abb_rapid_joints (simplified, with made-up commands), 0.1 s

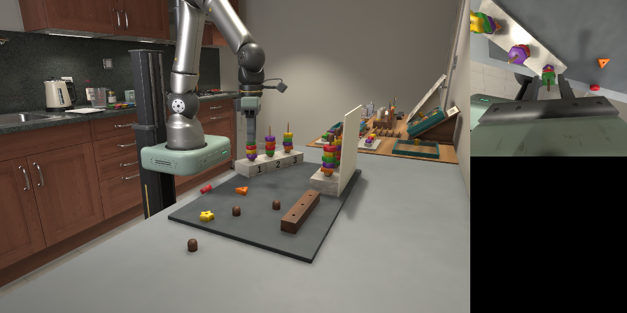R joints -18 7 -39 128 6 46 -45, 382 -117 121, 0 0 -100, 34 -94 0, 37. Torso joints 501. Base. Camera 761 -892 314, -47 84 -28, 87 49 -2
MoveAbsJ [-17.8,7.1,-38.7,128.2,5.9,46.3,-44.6], v10, fine, tool0;
g_MoveTo 37.3;
Set_torso [501.2];
Set_base [0.0,0.0,0.0];

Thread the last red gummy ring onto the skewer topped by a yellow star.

MoveAbsJ [-18.4,4.4,-38.9,126.6,3.4,49.9,-42.6], v150, fine, tool0;
